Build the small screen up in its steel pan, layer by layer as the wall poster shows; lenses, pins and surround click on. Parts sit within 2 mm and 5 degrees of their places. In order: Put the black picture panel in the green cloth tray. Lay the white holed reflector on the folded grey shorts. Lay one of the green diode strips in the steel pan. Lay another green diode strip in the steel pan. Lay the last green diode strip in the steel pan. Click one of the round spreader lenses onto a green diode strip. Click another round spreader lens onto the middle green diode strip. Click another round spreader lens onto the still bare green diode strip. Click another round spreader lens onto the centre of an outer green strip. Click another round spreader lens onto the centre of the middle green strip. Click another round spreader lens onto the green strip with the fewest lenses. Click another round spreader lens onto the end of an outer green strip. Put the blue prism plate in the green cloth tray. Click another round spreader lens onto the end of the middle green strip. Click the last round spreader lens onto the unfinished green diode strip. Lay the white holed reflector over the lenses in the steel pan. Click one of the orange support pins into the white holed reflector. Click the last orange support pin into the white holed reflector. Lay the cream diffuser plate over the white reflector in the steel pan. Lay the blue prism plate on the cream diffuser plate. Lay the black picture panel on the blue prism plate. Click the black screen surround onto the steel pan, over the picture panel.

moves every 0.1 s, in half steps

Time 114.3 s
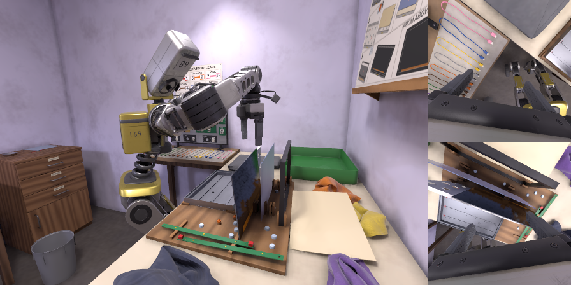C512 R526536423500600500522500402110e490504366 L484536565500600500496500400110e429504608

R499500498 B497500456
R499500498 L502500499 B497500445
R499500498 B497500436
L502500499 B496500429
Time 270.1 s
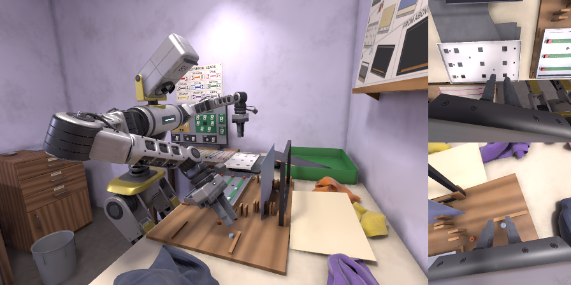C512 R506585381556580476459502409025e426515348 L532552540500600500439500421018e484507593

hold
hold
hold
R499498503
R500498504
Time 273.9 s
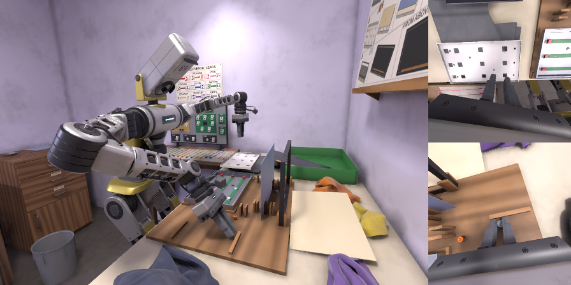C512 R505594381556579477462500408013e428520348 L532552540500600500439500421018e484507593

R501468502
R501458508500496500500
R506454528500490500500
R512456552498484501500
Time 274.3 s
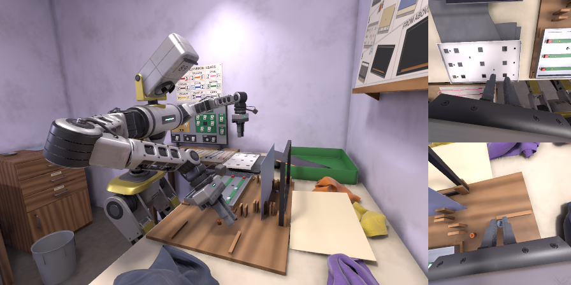C512 R506585385558579480466500406013e426518348 L531552540500600500439500421018e484507593

R517462580498476501500
R523470597500470500500
R525480607500466500500e576482519
R525484611500464500500e585482531
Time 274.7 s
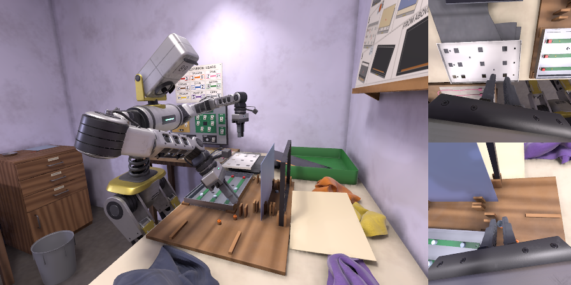C512 R511579406561579492488499401013e439515351 L531552540500600500439500421018e484507593

R525488611501466502500e585486535
R525492611501466502500e583492540
R523494612500466500500e581494546
R523494612502468499500e578496553
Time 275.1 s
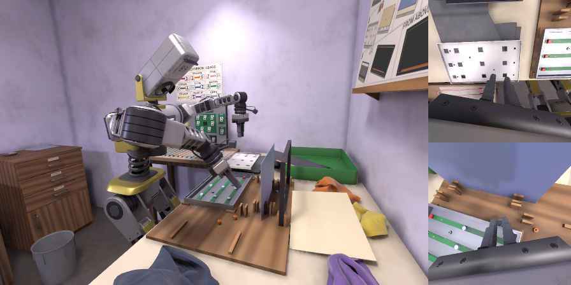C512 R516577430560580507513499401013e457512360 L532552540500600500439500421018e484507593

R521496613502468499500e576492559
R520498611502468499500e569498564
R520500611502468499500
R520506611500468500500
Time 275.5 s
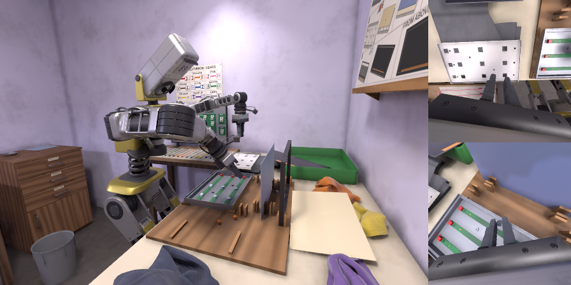C512 R521578454557579522535500407013e473512373 L532552540500600500439500421018e484507593

R520508611500466500500
R518518606502466499500
R518528591502470499500
R514536572502476499500
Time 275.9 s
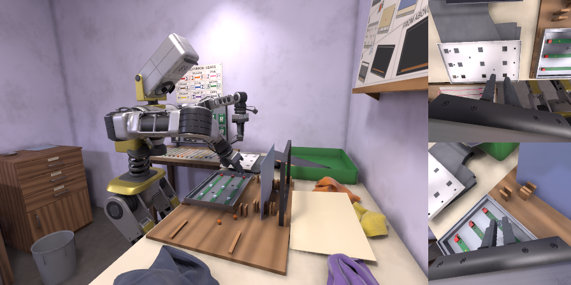C512 R524582475550579534556500417013e483514388 L532552540500600500439500421018e484507593

R509534546502484499500
R505526522502492499500
R502514506500496500500
hold
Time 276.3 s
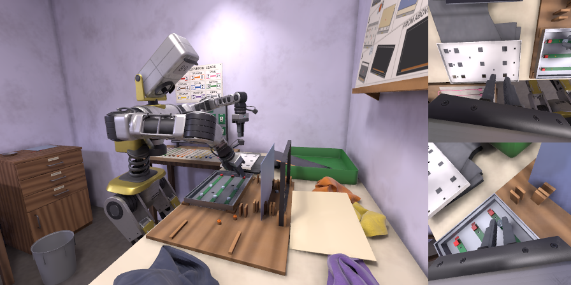C512 R526587480548579537561500421013e485518393 L532552540500600500439500421018e484507593

hold
hold
R499508498
R499516498
R500526500
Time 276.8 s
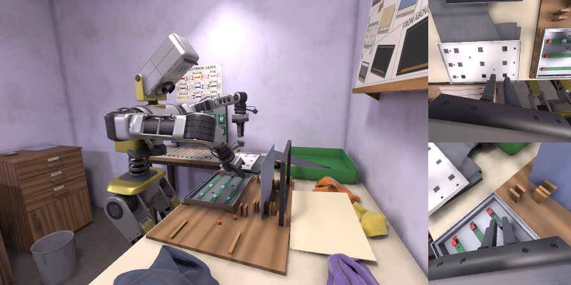C512 R525589479548579537561500421013e485519393 L532552540500600500439500421018e484507593

R500530500
R500530500
R499526498
R499522498
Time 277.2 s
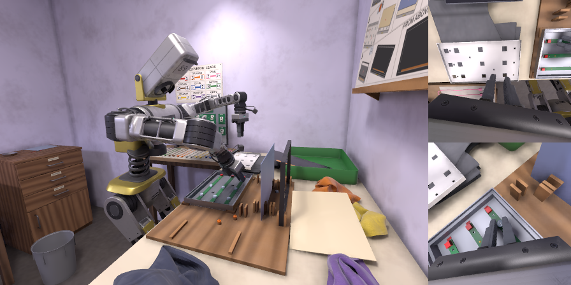C512 R525593480549578538561500421013e485523393 L531552540500600500439500421018e484507593

R499526498
R499522498
R499516498
R499510498
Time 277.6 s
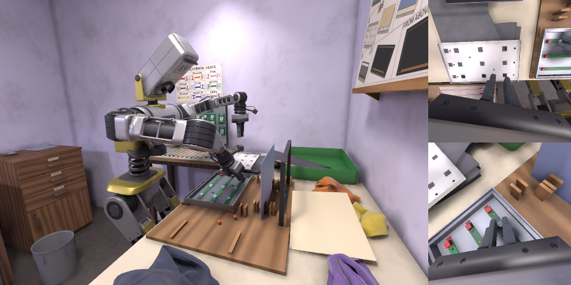C512 R525593480549578538561500421013e485524393 L531552540500600500439500421018e484507593

R499504498
hold
hold
R500500500500500500500
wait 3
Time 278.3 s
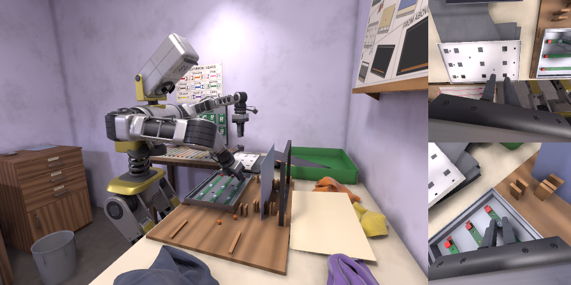C512 R525593480549579538561500421013e485523393 L532552540500600500439500421018e484507593

R500500500500500500512 L505502491496504500506
L510502483490508498500
L518504470485514496500
R500498500 L524506461480520494500
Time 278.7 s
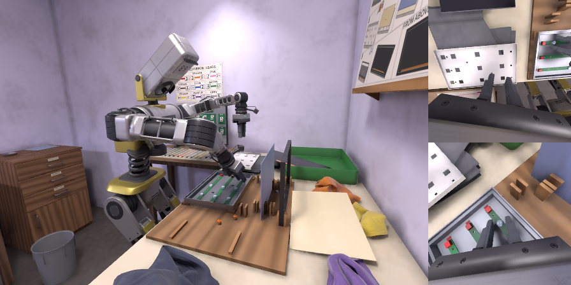C512 R525593480549579538561500421025e485523393 L534552536501600494435496424024e485507593

R498492496500502500500 L528506453477524493500
R496482491501504502500 L530506450474524491500
R489466474501510506500 L530506448474524491500
R481452456500516511500 L530506448474524491500
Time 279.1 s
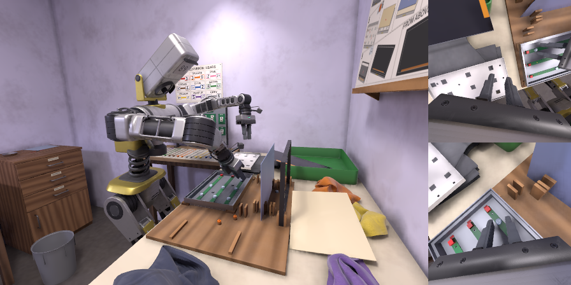C512 R524589477548580536558502419025e484520391 L540554526504597476422488439024e488507591

R469450435500522515500 L528506449474524491500
R460456419499526518500 L528504449474524491500
R456466410500528520500 L526504449474526491500
R455472406500530520500 L526504449474526491500
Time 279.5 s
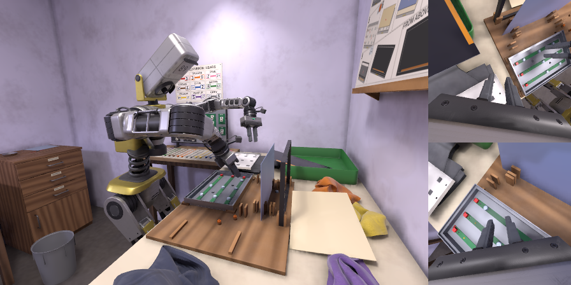C512 R516580461544585528542508410025e477512378 L546555515503591458411483457024e492507588

R451478403500528520500 L526504449474524491500
R451482402498528520500 L525504452475524493500e522500481
R452486401498528520500 L523502453473524494500
R451486402498528520500e421480443 L522502455473526492500
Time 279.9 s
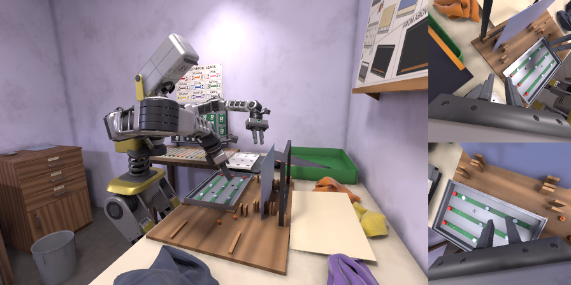C512 R506575440537591519521512403025e463507364 L551556504498581441404481478024e497508583

R451486402498526520500e417484449 L522504455474526491500
R451486402496526521500e415490454 L522502455474524491500
R452486401496526521500e410498458 L520502456474524491500
R452484401496526521500e409502466 L517502460474524491500
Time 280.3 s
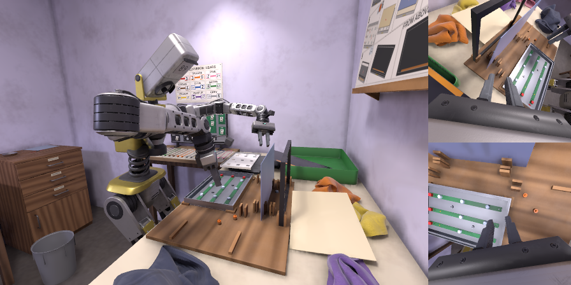C512 R496572419526596511500512401025e444505353 L556556495490569428401485499024e504511578

R451482402496526521500 L518500462475526493500
R451480402496526521500 L518500462475526493500
R452478401495526519500 L516502462474524491500
R453476403495526519500 L515500465474524491500e528548455
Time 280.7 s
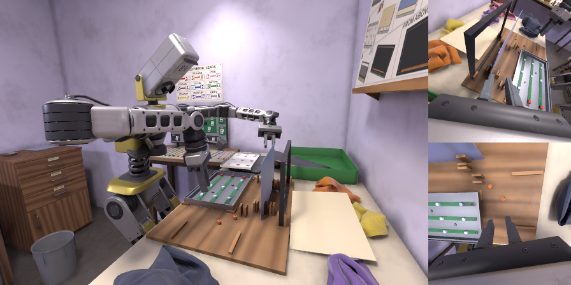C512 R486567399514599505480508402025e424508348 L559556486479555419402492520024e510517569

R453476407494526520500 L514500468475524493500e525552452
R458480414495522518500 L513504470478522494500e523546448
R469484433496516515500 L510500478482516495500e518534457
R478488455496512511500 L507500486488510497500
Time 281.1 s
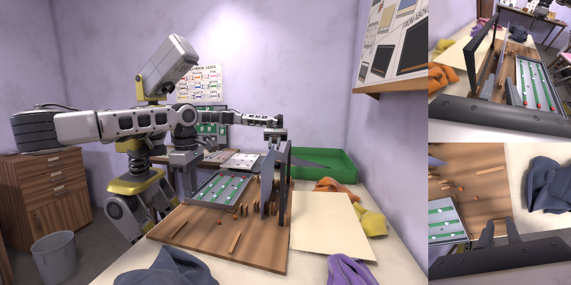C512 R477563382502600501464502407025e412511348 L562556480468543416407501536024e515527559

R488494477 L504502494
hold
L500498500500500500500
hold
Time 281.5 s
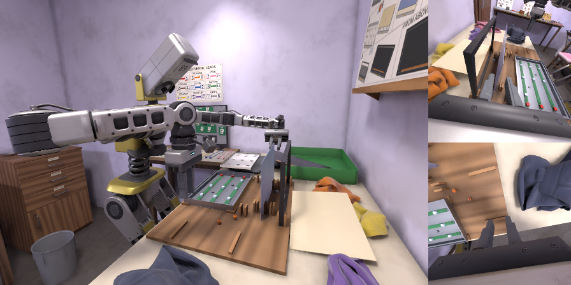C512 R475562379500600500462500408025e410512348 L562556480466541415407502538024e516528557

hold
L498502496
L496504491
L492508482e500518496
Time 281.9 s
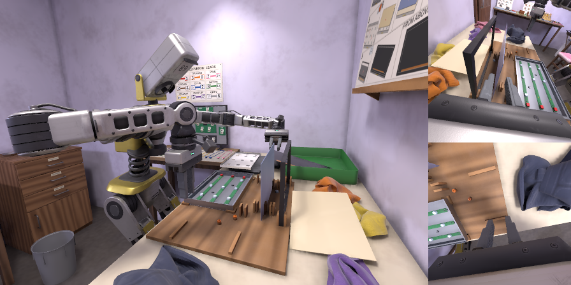C512 R475562379500600500462500408025e410512348 L562557479466541415408502538024e516528557

L491512475e500526491
L489516470e497524493
L489514470e500518491
L488512472
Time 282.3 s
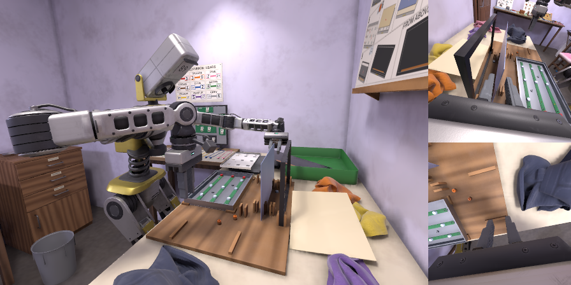C512 R475562379500600500462500408025e410512348 L560560473466541415407502538024e516533555

L490512476
L493508483
L496504491
L498502496
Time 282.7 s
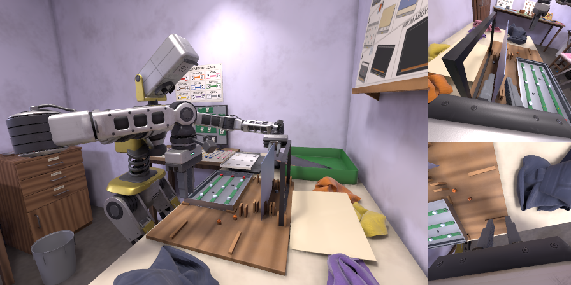C512 R475562379500600500462500408025e410512348 L558561469466541415408502538024e516534554

hold
hold
L500500500500500500476
hold
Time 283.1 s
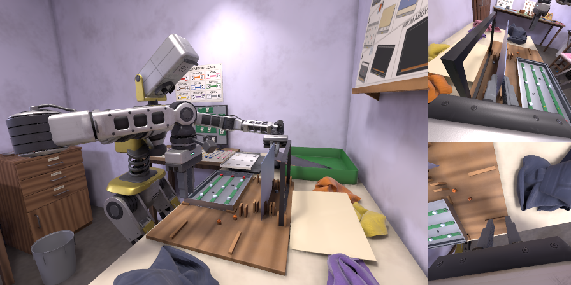C512 R475562379500600500462500408025e410512348 L558562469466541415408502538001e516534554

hold
hold
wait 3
L500494500
L500488500
